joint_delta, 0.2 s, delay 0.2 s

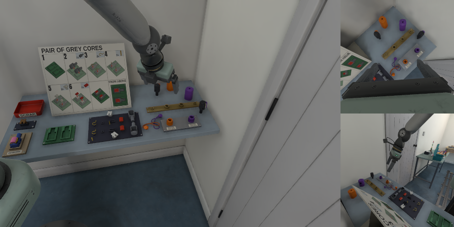R joints 54 30 12 109 14 19 -37, 482 -372 190, 41 -15 -90, -33 -94 0, 110. Torso joints 425. Base. Camera -150 -444 617, 75 4 -66, 10 -99 5

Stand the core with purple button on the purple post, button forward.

R499495499500499504502500 T457 B500500500
